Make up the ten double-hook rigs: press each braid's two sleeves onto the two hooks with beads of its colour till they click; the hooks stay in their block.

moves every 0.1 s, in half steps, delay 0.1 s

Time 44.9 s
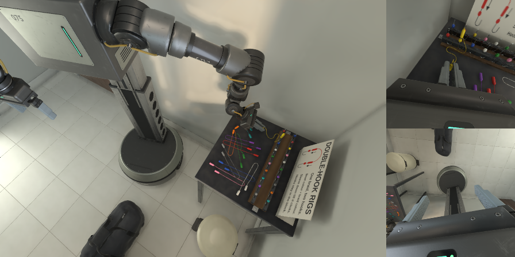C559 R367628340500600500403500525110e310539328 L587715373579553470465499406008e544615376

L530422451
L546440434
L557458425501500498500
L565480423
L570496427
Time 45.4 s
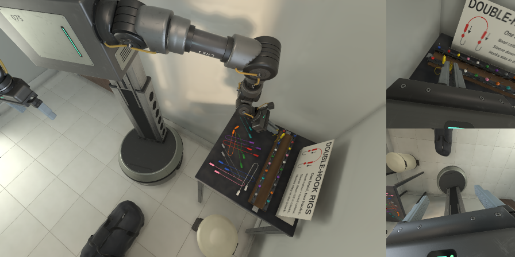C559 R367628340500600500403500525110e310539328 L597700359580553470465500406008e548597366

L571510437500500500500
L569516447
L556518463
L541514474
L520510487
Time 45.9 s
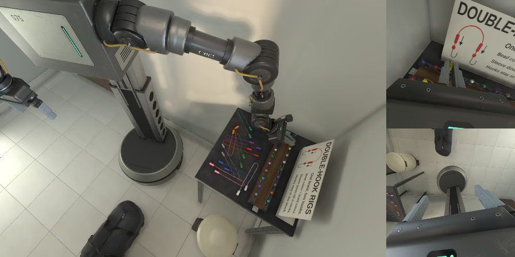C559 R367628340500600500403500525110e310539328 L613703346580553470465500406008e548599364

hold
hold
hold
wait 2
L499504502
L499508502
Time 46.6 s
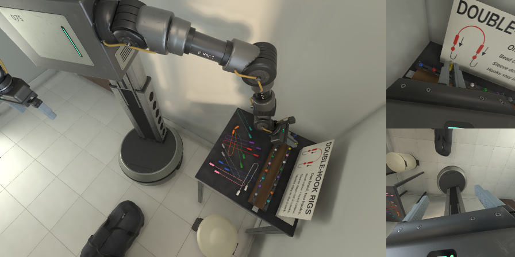C559 R367628340500600500403500525110e310539328 L615703345580553470465500406008e547601364

L498512503
L499512502
L499514502
L499512502
L499512502
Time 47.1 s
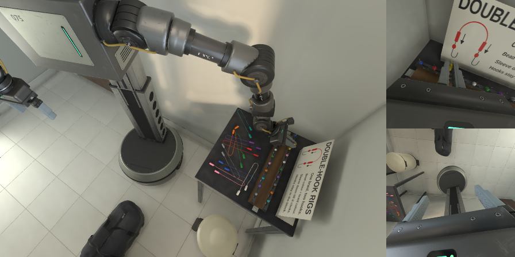C559 R367628340500600500403500525110e310539328 L615706345580553470465500406008e547604365

L499512502
L500512500
L500512500
L500514500
L499518502
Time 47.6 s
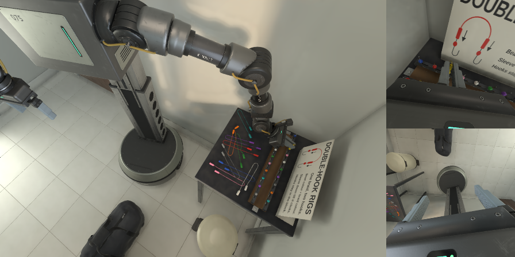C559 R367628340500600500403500525110e310539328 L615709345580552470465500406008e546607366

L497520501
L497522501
L498520499
hold
hold
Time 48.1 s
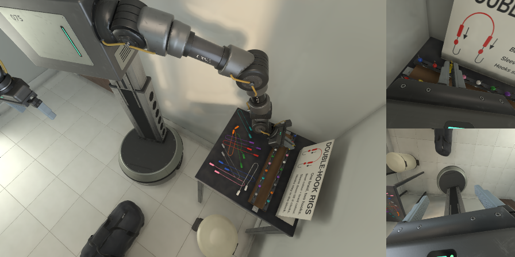C559 R367628340500600500403500525110e310539328 L615711345580551470465500406008e545610367

L497512501
L498506499
L498502499
L498500499
hold
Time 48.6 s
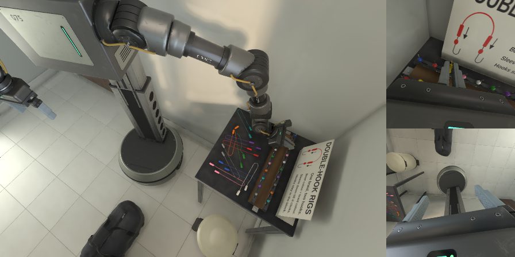C559 R367628340500600500403500525110e310539328 L615711345580552470465500406008e545609367

hold
L498500499500500500510
hold
hold
hold
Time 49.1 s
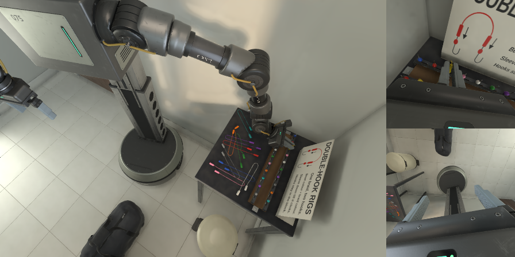C559 R367628340500600500403500525110e310539328 L615710345580552470465500406008e545609367

hold
hold
L499498502
L495492504502494504500
L488486507502488508500
